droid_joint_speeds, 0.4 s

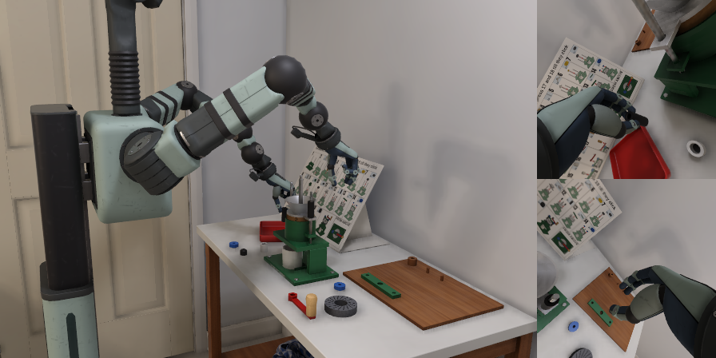R joints 129 25 61 99 59 2 -20, 566 -106 282, 1 1 -100, 100 8 1, 30, tips 13 18 104, 20 61 105, 5 60 105, -8 34 56. L joints 115 42 47 107 32 14 -51, 541 181 128, 0 0 -100, -93 35 0, 10, tips 12 -29 104, 20 -52 105, 5 -51 105, -8 -36 47. Torso joints 710. Base. Camera -131 -1227 609, 39 89 -24, 92 -40 0

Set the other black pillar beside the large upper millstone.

[0.06, -0.28, 0.15, 0.30, 0.14, 0.06, 0.55, 0.63, 0.000, 0.000, 0.000, 0.000, 0.000, 0.000, 0.000, 0.000, 0.000, 0.000, 0.000, -0.003, -0.39, -0.09, -0.13, -0.23, -0.44, 0.08, -0.31, 1.00, 0.000, 0.000, 0.000, 0.000, 0.000, 0.000, 0.000, 0.000, 0.000, 0.000, 0.000, 0.000, 0.000, 0.000, 0.000, 0.000]
